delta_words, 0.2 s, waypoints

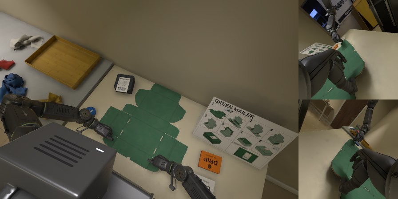R 38 982 108, -22 97 12, -85 -25 47, 34, tips 14 7 91, 13 69 92, 5 37 62, -8 34 55, -18 33 50. L -237 982 256, 22 97 -12, -85 25 47, 33, tips 13 -8 91, 13 -69 92, 5 -36 62, -8 -34 55, -18 -33 50. Base. Camera 1036, 1 89 46, 100 -1 0

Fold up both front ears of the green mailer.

R left 18 up 17 away 9 tipaway 0 close 4t499504499i499500500m500500500r500500499l501500499 L right 18 up 17 near 10 tipright 1 close 3t499496499i500500500m500500500l500500500 B500500500
